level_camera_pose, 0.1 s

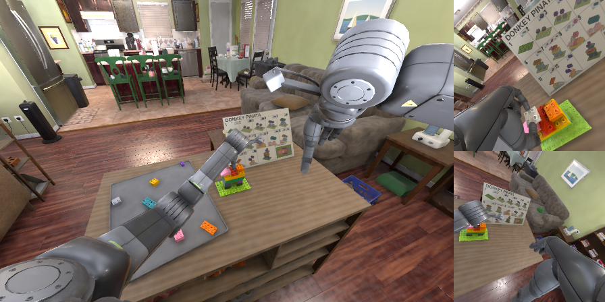R 185 234 315, 0 100 0, 43 0 90, 96, tips 15 -12 123, 21 106 124, 4 106 125, -13 107 122, -28 104 102. L 15 515 599, 0 100 0, 32 0 -95, 16, tips 18 -23 108, 18 -64 109, 6 -45 63, -10 -42 57, -22 -41 52. Base. Camera 661, 0 59 81, 100 0 0
R546558329500600500543500590096t500500500i500500500m500500500r500500500l500500500 L504629400500600500532500405016t500500500i500500500m500500500r500500500l500500500 B500500500

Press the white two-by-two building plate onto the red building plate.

L507631399500600500532500405001t499495497i502511495m500500501
